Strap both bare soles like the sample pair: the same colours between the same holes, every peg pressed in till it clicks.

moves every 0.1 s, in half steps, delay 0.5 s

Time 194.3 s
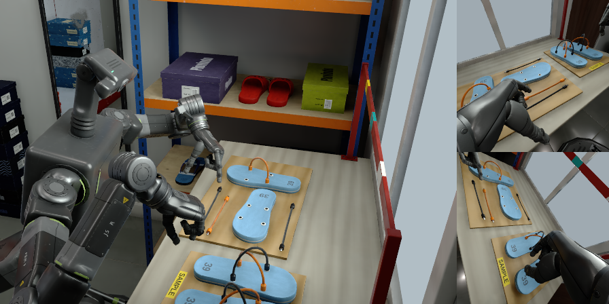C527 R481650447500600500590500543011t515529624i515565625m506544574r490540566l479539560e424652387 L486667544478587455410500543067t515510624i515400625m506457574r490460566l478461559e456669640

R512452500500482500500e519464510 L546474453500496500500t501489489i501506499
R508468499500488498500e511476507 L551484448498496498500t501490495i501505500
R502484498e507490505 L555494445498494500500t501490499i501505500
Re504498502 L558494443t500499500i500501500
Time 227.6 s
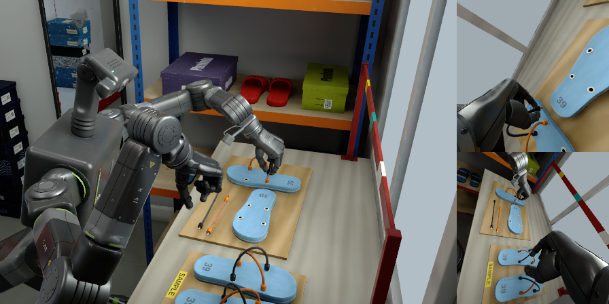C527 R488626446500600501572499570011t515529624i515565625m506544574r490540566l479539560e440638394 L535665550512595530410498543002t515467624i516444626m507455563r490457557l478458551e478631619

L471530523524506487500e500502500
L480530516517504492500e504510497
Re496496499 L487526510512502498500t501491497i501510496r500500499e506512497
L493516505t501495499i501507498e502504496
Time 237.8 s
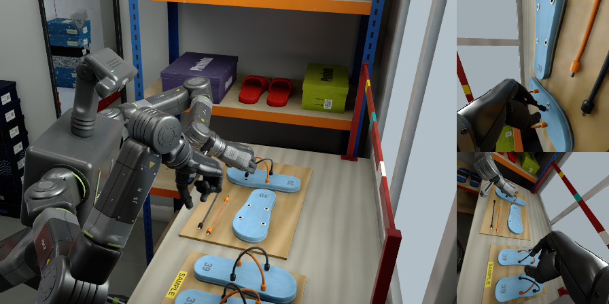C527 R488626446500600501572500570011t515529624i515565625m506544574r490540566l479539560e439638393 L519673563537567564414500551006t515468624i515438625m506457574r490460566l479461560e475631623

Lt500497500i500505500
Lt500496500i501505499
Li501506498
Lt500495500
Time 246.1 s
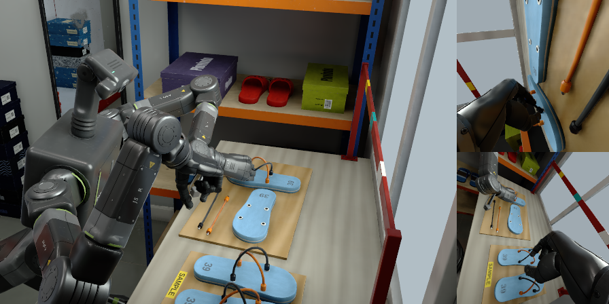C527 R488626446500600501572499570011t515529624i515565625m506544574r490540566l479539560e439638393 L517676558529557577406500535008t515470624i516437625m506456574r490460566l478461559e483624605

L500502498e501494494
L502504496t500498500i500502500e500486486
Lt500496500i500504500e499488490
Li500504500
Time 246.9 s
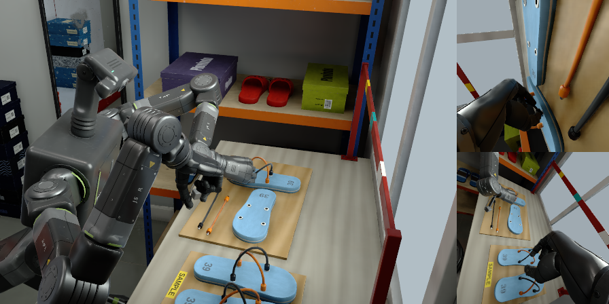C527 R488626446500600501572499570011t515529624i515565625m506544574r490540566l479539560e439638393 L518677557529557577406499535008t515470624i516437625m506456574r490460566l478461559e483621603

Lt500496500i501506499
Lt500495500i501506499
Lt500494500i501506499
Lt500493499i501507498
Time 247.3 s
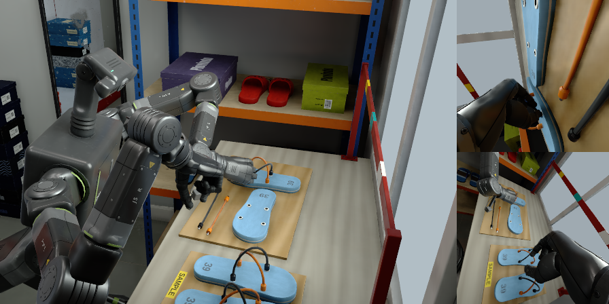C527 R488626446500600501572500570011t515529624i515565625m506544574r490540566l479539560e439638393 L519678557529557577406499535001t515465624i516443626m506456574r490460566l478461559e483621602

Lt500495499i500505499
Lt500491497i501510497m500500499r500500499l501500499
Lt501486495i502514495m500500497r500500497l501500497
Lt501483494i502515494
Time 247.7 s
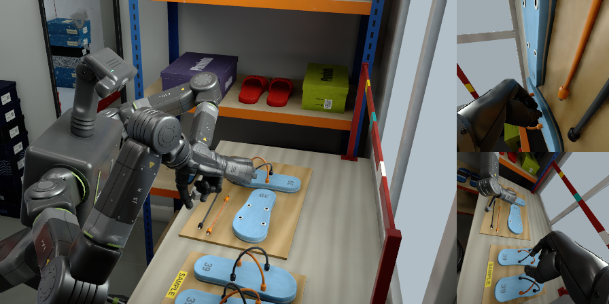C527 R488626446500600501572499570011t515529624i515565625m506544574r490540566l479539560e439638393 L518677557529557577406499535000t515465625i517446626m506456574r490460566l478461559e483621602

Lm500500497r500500497l501500497
Lt501484495m500500497r500500497
Lm500500497r500500497l501499498
Lm500500497r500500497l500500498
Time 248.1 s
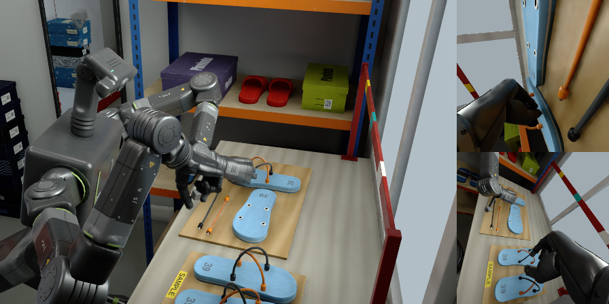C527 R488626446500600501572499570011t515529624i515565625m506544574r490540566l479539560e439638393 L518678557529557577406499535000t515464626i517447626m506456574r490460566l479461559e483621602

Lm500500497r500500497l500500498
Lm500500497l500500498
Lm500500497r500499498l500499498
L498494502498500500500t501482494i503518493m500500497
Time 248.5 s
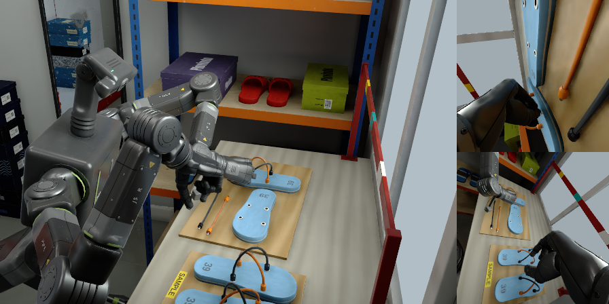C527 R488626446500600501572499570011t515529624i515565625m506544574r490540566l479539560e439638393 L518678557529557577406499535000t515463625i516446626m506456570r490460562l479461556e483621602

L498486502494500501500m500499498l500499499e493486507
L496478503487502504500i504519493r499499499l500499499e484472518
L495476507481502508500e479476536
L495478509474504511500r500499499l500499499e473490551
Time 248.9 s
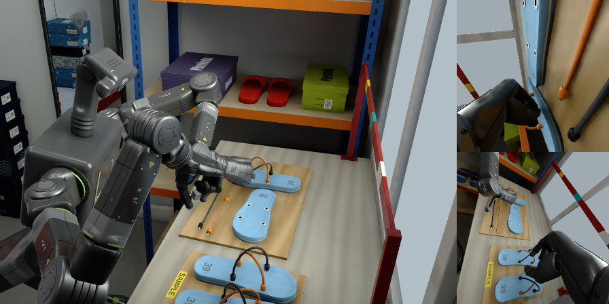C527 R488626446500600501572499570011t515529624i515565625m506544574r490540566l479539560e439638393 L518678557529557577406499535000t515463625i516446626m506456566r491460559l479460553e483621602

L497484510470504512500r500498499e474504561
L497486512468504512500e470506563
L495488511468504512500e472518559
L495490511468504514500e472530561
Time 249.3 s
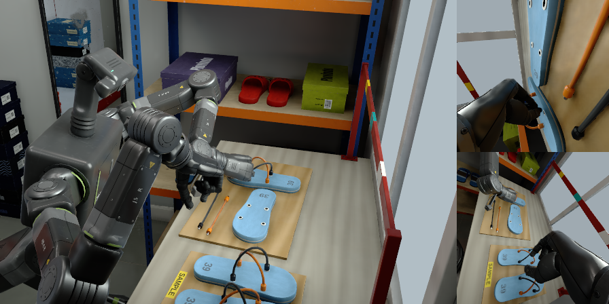C527 R488626446500600501572499570011t515529624i515565625m506544574r490540566l479539560e439638393 L518675557528561574407500536000t515463625i516447626m506455563r490459557l479459551e481618604

L497492512468504514500
L498492512472502511500t501481493
L497492512477502509500
L497494508483502508500
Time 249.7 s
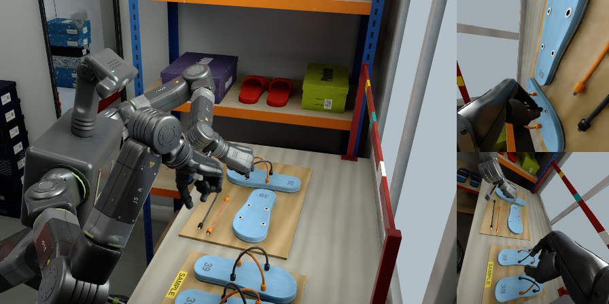C527 R488626446500600501572499570011t515529624i515565625m506544574r490540566l479539560e439638393 L518673558524576560408499538000t515464626i516448626m506455563r490457556l478458551e476617615

hold
hold
hold
L500498502498500500500
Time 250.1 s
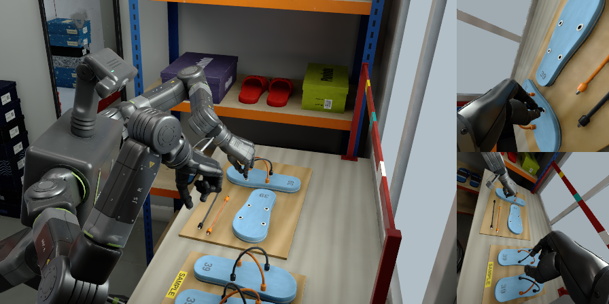C527 R488626446500600501572499570011t515529624i515565625m506544574r490540566l479539560e439638393 L517672559518589541409500540000t515464626i516448626m506455563r490457556l478458551e470622627

L503498508495500507500
L506498513492500515500
L507500511494500513500
L501504506
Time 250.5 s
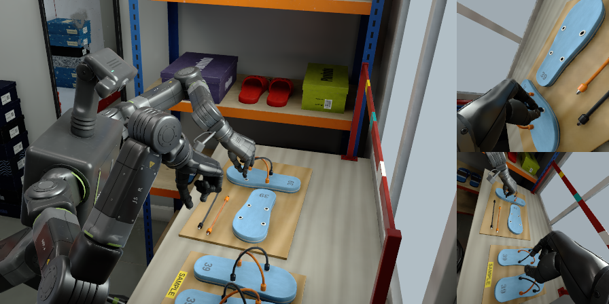C527 R488626446500600501572500570011t515529624i515565625m506544574r490540566l479539560e439638393 L517671560515593534409499541000t515464625i516448626m506455563r490457556l478458551e468624631

L498506502
L498506500
hold
hold
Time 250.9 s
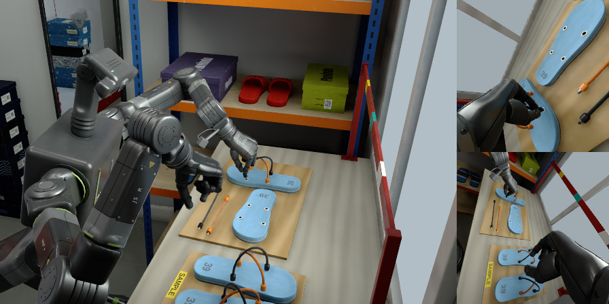C527 R488626446500600501572499570011t515529624i515565625m506544574r490540566l479539560e439638393 L517671561509595531409495541000t515464625i517448626m506455563r490457556l478458550e467625632

hold
L501502504502500498500i503517493
L503502504504500497500i503516494
L505502505509500493500t501481494
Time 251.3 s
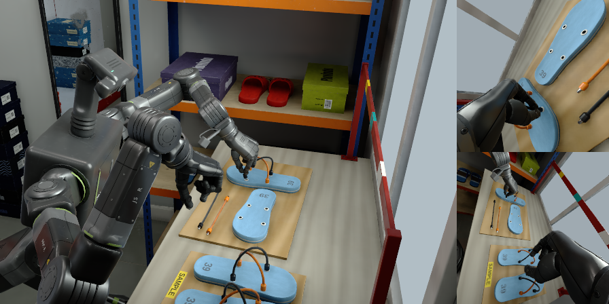C527 R488626446500600501572499570011t515529624i515565625m506544574r490540566l479539560e439638393 L518673561508595531409494542000t515464625i517448626m506455563r490457556l478458550e466626632

L506504503511500489500t500482494
L504504502514500488500t502484495i498513494
L502502502512502487500t504487496
L500502502509502489500
